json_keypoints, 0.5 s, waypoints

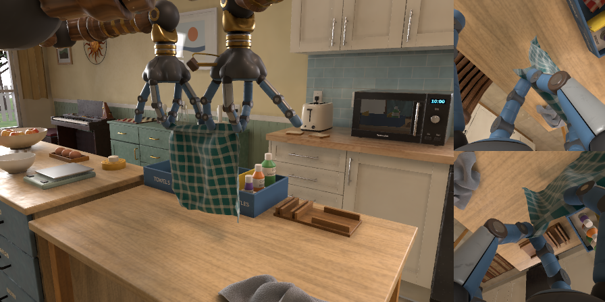R 572 -213 318, 0 0 -100, 99 17 0, 0, tips 0 -6 176, 75 0 179, -1 13 178, -146 0 158. L 570 34 310, 0 0 -100, 99 17 0, 0, tips 0 8 180, 115 0 177, -1 -11 180, -116 0 177. Base. Camera -70 -678 437, 77 60 -23, 61 -79 0
{"right": {"points": [572.0, -212.8, 437.7, 562.0, -214.9, 317.7, 581.7, -211.5, 317.6], "thumb": [0.0, -5.8, 176.0], "index": [74.6, -0.1, 178.9], "middle": [-0.8, 13.0, 178.1], "ring": [-145.9, -0.2, 157.6]}, "left": {"points": [570.4, 34.0, 430.2, 579.9, 35.6, 310.1, 560.2, 32.2, 310.2], "thumb": [0.0, 7.9, 180.2], "index": [115.3, 0.2, 177.2], "middle": [-0.6, -10.5, 180.1], "ring": [-115.6, -0.2, 177.2]}, "base": [0.0, 0.0, 0.000]}

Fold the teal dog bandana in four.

{"right": {"points": [557.0, -198.2, 416.7, 546.6, -200.0, 296.8, 566.4, -196.9, 296.7], "thumb": [0.0, 1.1, 171.7], "index": [75.0, -0.1, 179.3], "middle": [0.1, 0.9, 171.2], "ring": [-145.7, -0.2, 157.7]}, "left": {"points": [555.3, 53.2, 404.0, 564.2, 54.5, 283.9, 544.0, 51.3, 284.1], "thumb": [0.0, -22.3, 159.0], "index": [115.7, 0.2, 176.5], "middle": [-0.1, 30.8, 147.9], "ring": [-115.7, -0.3, 176.6]}, "base": [0.0, 0.1, 0.000]}
